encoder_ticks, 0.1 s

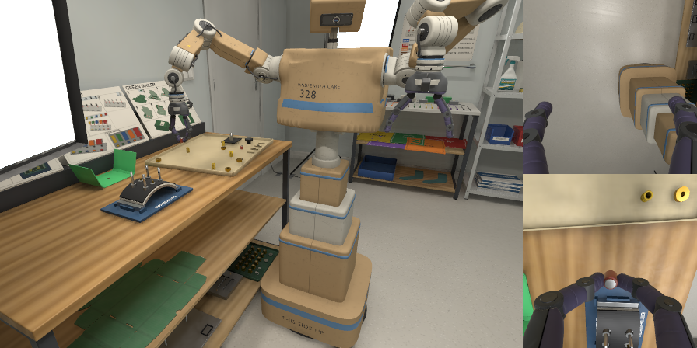R joints -35 131 12 97 -55 27 34, 363 -500 165, 0 0 -100, 0 100 0, 10, tips 0 -13 146, 0 14 146. L joints 144 35 -134 100 -75 39 -126, 388 332 285, 0 0 -100, 0 -100 0, 126, tips 0 75 146, 0 -74 147. Torso joints 500. Base. Camera 1266 309 485, -83 -42 -38, -44 90 -2
1648,3535,2189,3155,1427,2359,2433,10,0,-13,146,0,14,146,3684,2445,528,3188,1198,2488,617,126,0,75,146,0,-74,147,500,0,0,2048

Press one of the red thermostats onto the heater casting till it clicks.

1649,3534,2189,3156,1426,2358,2433,0,0,-1,140,0,-5,138,3684,2445,528,3189,1198,2488,618,126,0,75,146,0,-74,147,500,41,-1,2047
